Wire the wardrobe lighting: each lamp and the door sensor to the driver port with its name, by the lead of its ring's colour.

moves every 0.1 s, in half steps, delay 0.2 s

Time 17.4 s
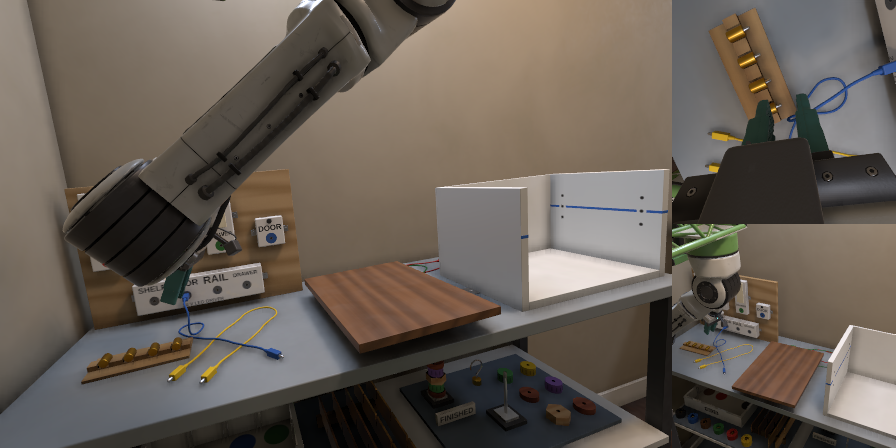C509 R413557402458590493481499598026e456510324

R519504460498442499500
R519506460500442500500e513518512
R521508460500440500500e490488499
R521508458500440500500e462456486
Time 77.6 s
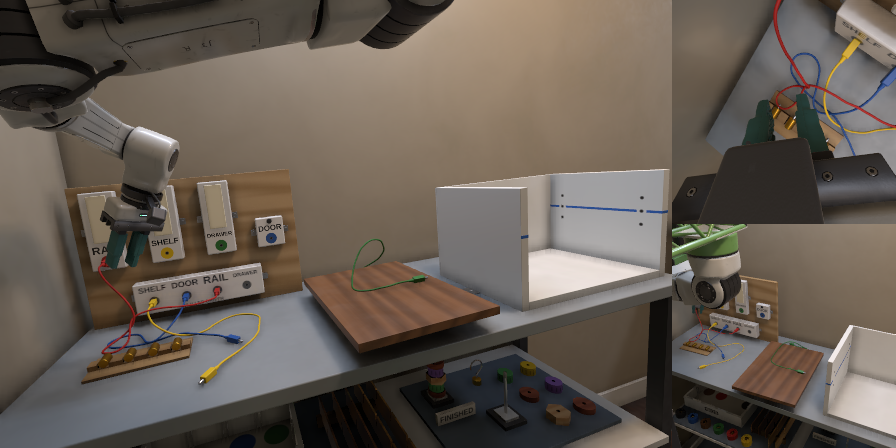C509 R391537403453588501539520590026e436469323

R552522468506440500500e505524505
R552522466506440500500e505522503
R552522466506440500500e508528500
R552524466508440502500e513538497
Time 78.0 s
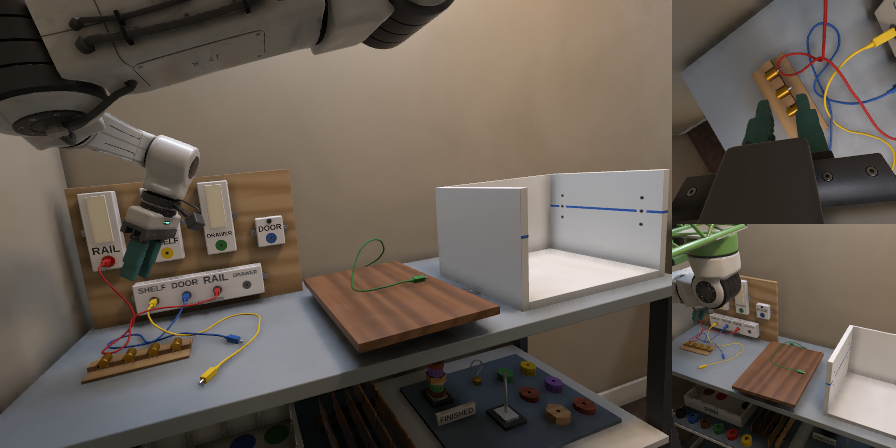C509 R402542395457589486498515599026e438475323

R552524468507440504500e516542496
R554524469505440503500e511530497
R556524467505440503500e502504499
R559526466505440503500e494484498
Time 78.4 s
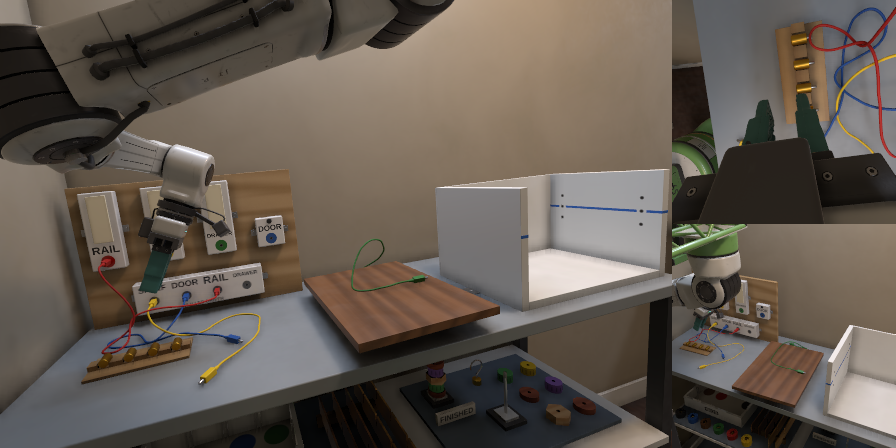C509 R413547388465590473456509589026e440482322

R561530464505440503500e495482497
R564532463505440505500e507508489
R566534462503442505500e522538479
R563540465503450505500e531554475
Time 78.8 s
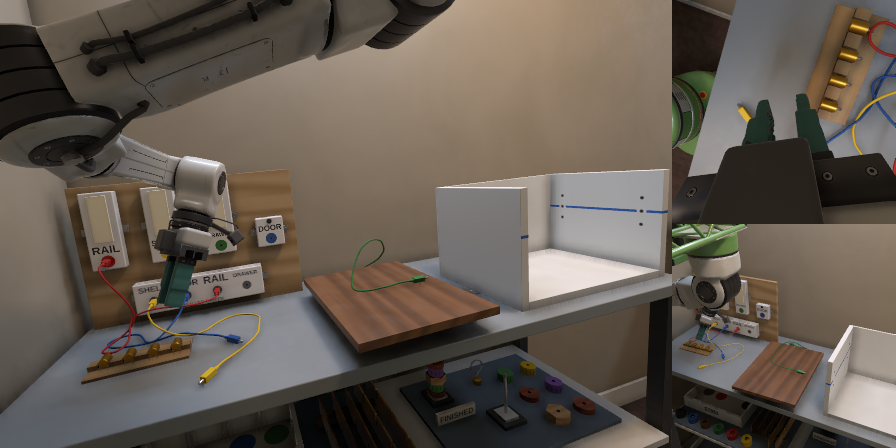C509 R427554380478590463419504558026e441482321

R556540467501460504500e531548475
R544536476501474502500
R529532483500486500500
R515524491
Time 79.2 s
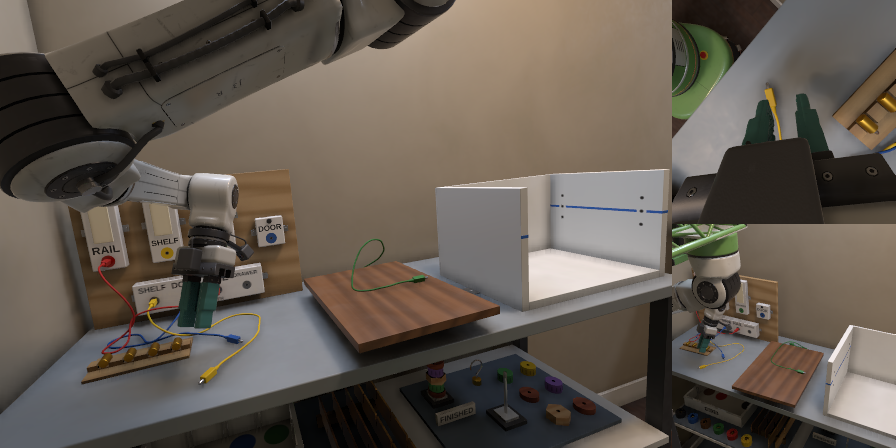C509 R438561374487590459405500531026e446490317

R505514497
R502506499500500500500
hold
R500498500
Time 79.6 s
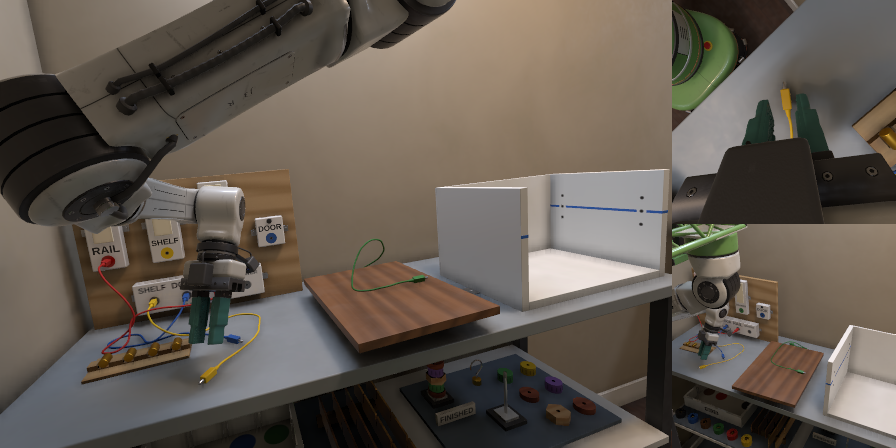C509 R442566372490590458403500525026e449494315

hold
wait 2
R500510500
R501522498500502500500
R499536498500504500500
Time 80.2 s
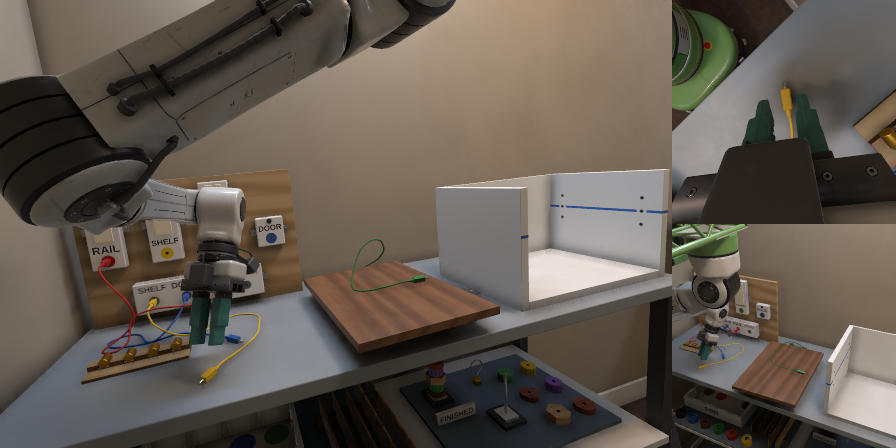C509 R442566372489590458403500525026e449494315

R499542498502504501500
R499542498e505512503
R499534498
R499522498
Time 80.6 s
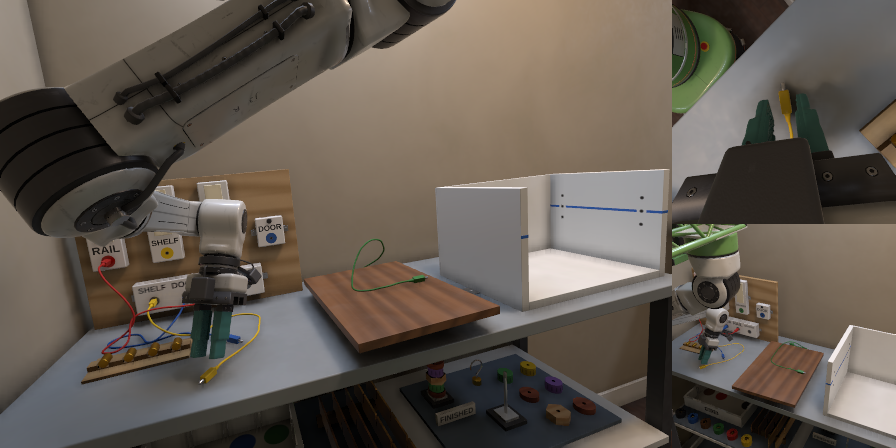C509 R442574371489591459404500527026e450498316

R501514498500500500474
hold
hold
hold
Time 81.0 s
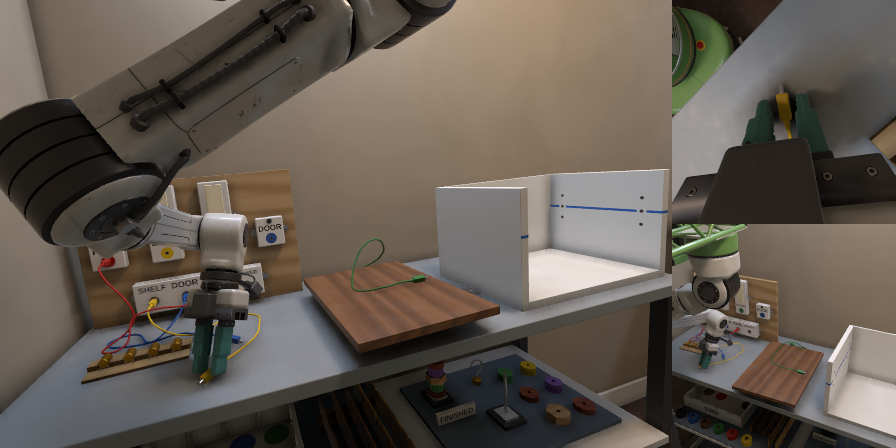C509 R442579371488591459404500527026e451499316

hold
hold
hold
hold
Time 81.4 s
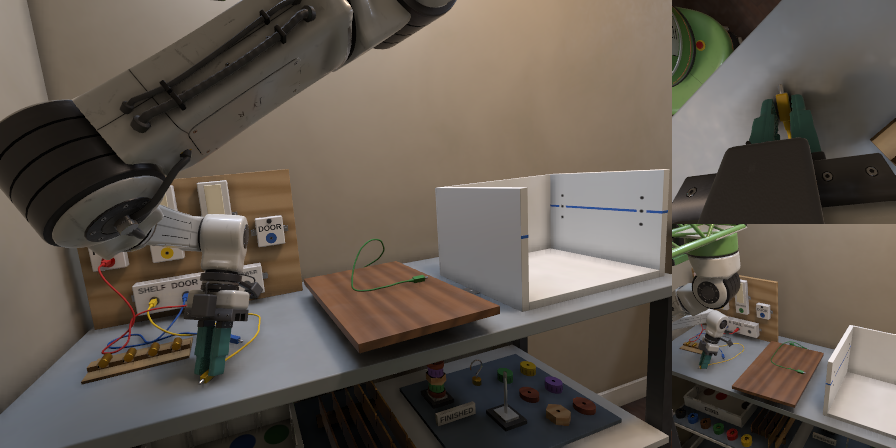C509 R442579371488591459404500527013e451499316

hold
R500492500
R500482500500502500500
R497466503500508500500
R494450507502514499500
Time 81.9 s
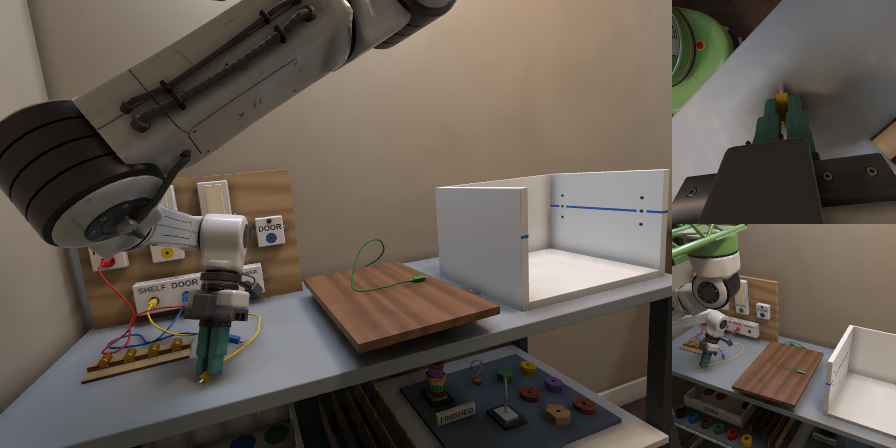C509 R442578371488591459404500527011e451499316

R486438513504526499500e477454492
R478432519505540497500e472442495
R472438528505552495500e472438497
R468448533508558494500e477440494
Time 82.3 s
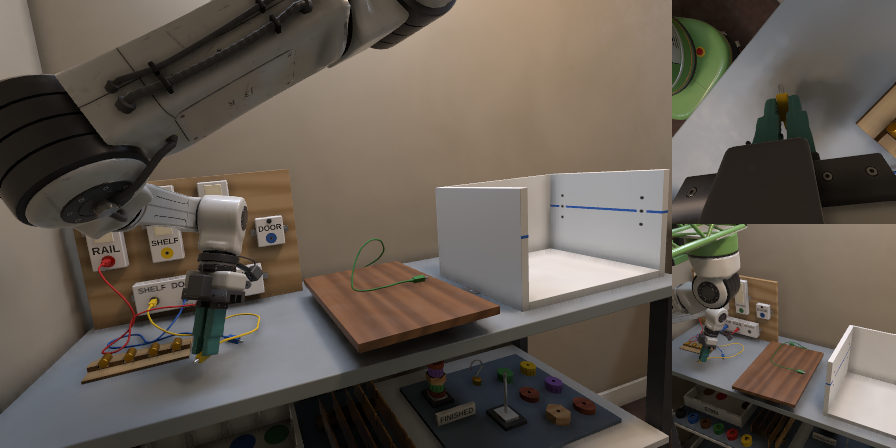C509 R439567373483591463409499541011e446489314

R466460536508560492500
R465466538508562492500
R465472538506562491500
R465474538506562493500e488456497
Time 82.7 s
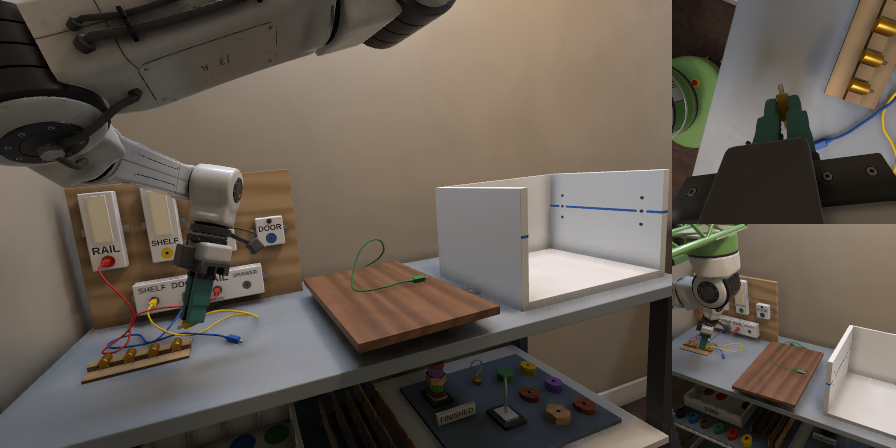C509 R434558379476594475429500571011e443480313

R465476538503562495500e487456501
R465478538503562497500e489458503
R465482538501562496500
R466482536500562500500
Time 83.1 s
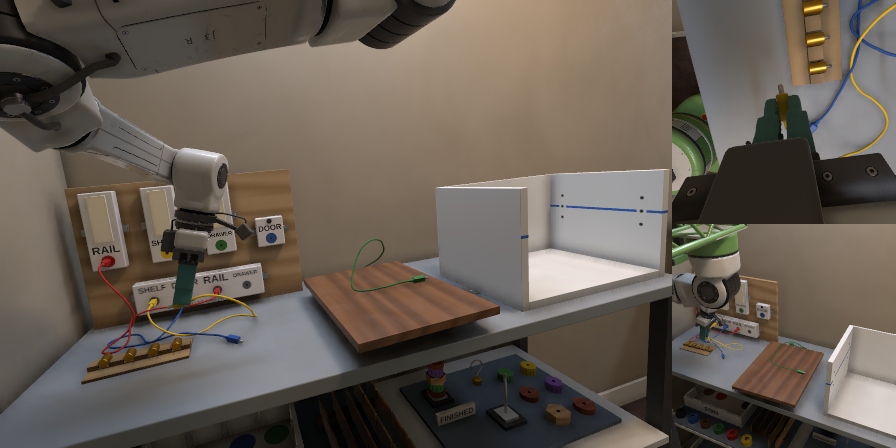C509 R426552387473596491468500595011e440471313

R466482536501564502500
R465482538501564504500
R465484540502562507500e494476509
R466484541504562507500e495474505
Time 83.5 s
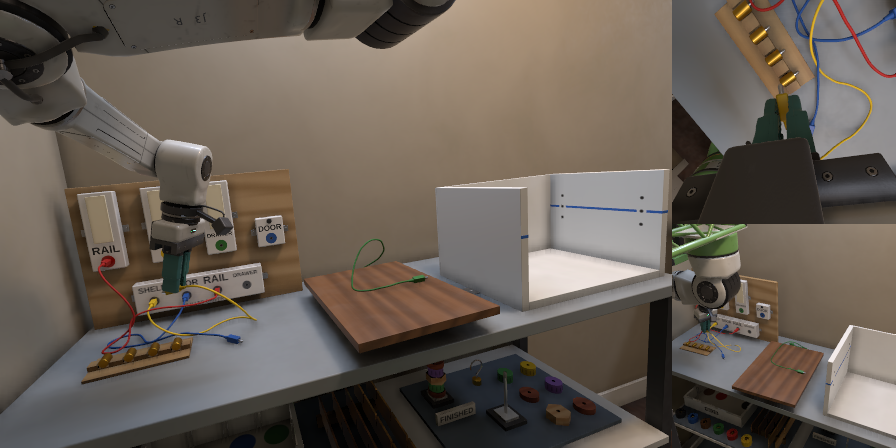C509 R418548396472596505519500598011e438464315

R465482540504562507500
R464480542506562508500
R465482547508562508500
R464482549508562508500
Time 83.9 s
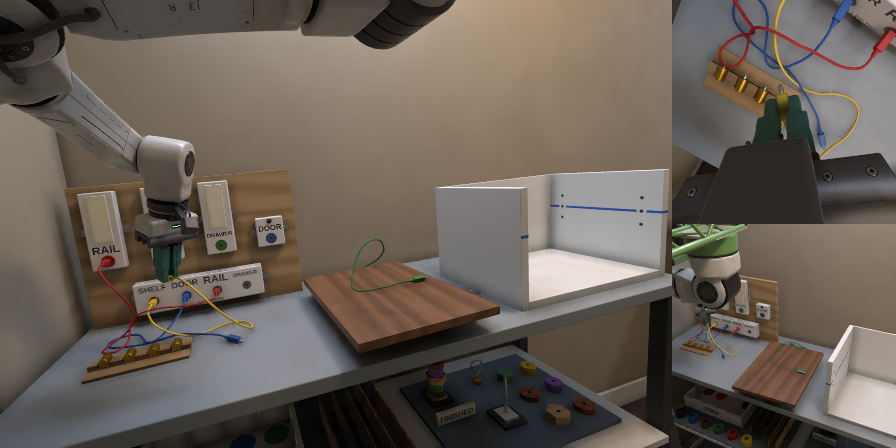C509 R411545403473594518555500584011e437460316

R463482552507560506500
R465484553507554504500
R473488549505542503500e491516533
R481492540503530503500
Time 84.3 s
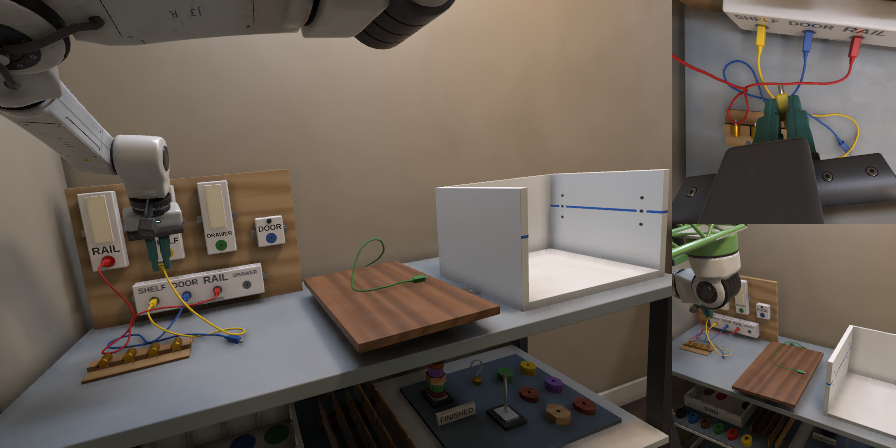C509 R403541415481592535588499548011e436464319

R488494528501518502500
R494498515
R497498505500502500500
hold
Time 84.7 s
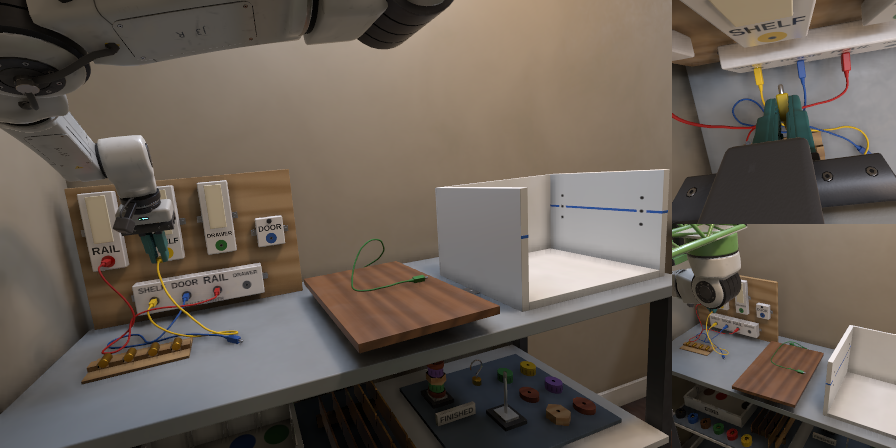C509 R399539422487591540595500531011e435465324

hold
R502500501
hold
R498500506
R495500517
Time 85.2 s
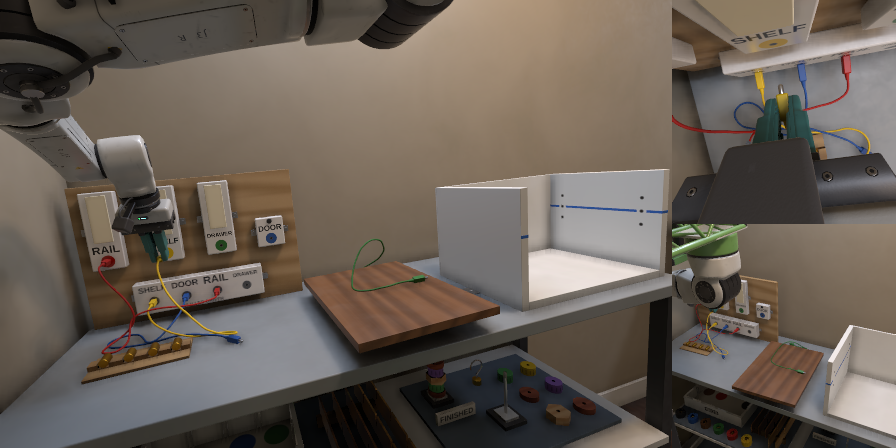C509 R399539423488591540596500530011e435466325

R492500529
R490498537
R489498534
R491498527
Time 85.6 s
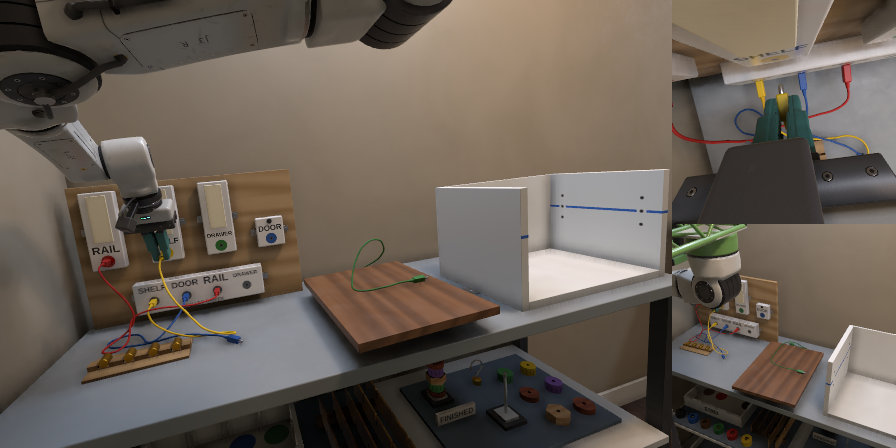C509 R398539427488591540596500530011e434466328

R493500519
R495500517
R495500519e497496520
R493498525
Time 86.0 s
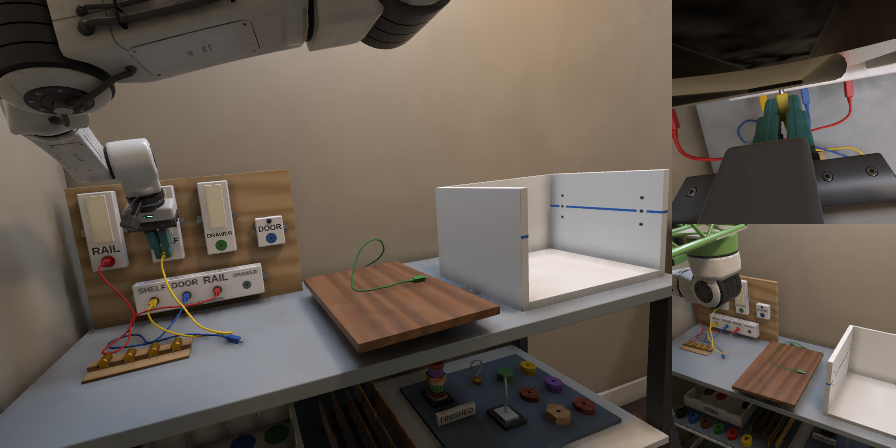C509 R396539432488591540595500530011e433467334

R492498531
R492502529
R494500521
hold
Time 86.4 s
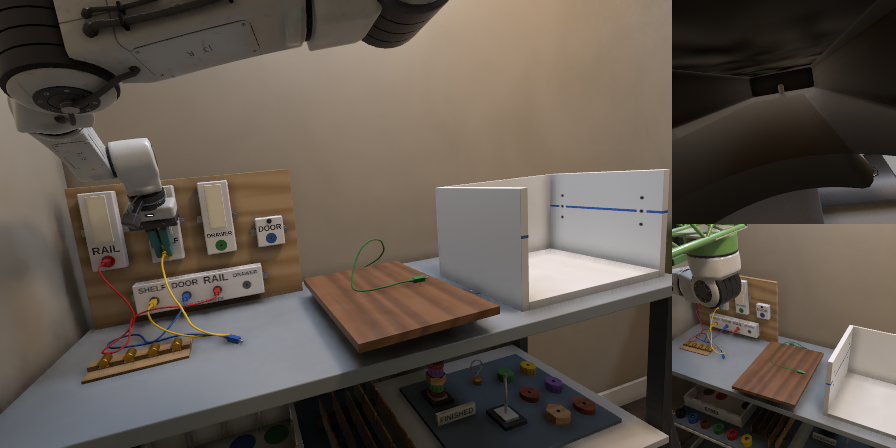C509 R395539434489592538595499530011e433466338

R495500517
R498500508
R499500504
R501500504
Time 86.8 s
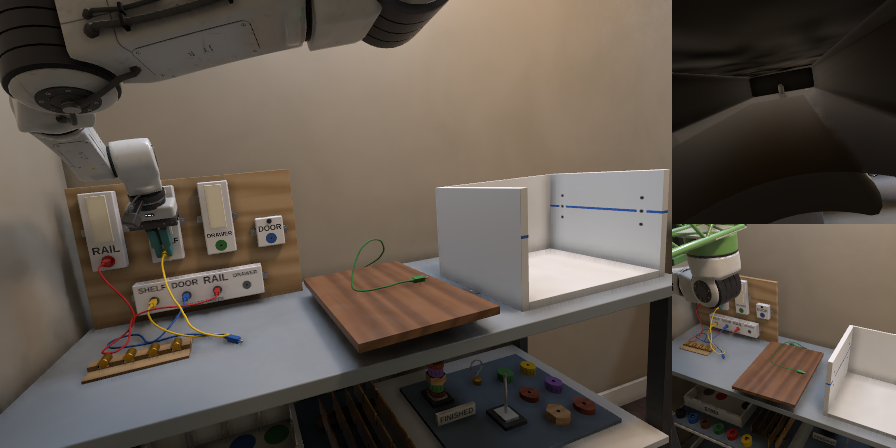C509 R395539435488592539595500530011e433466338

hold
hold
R501500502
R502500501
R502500499
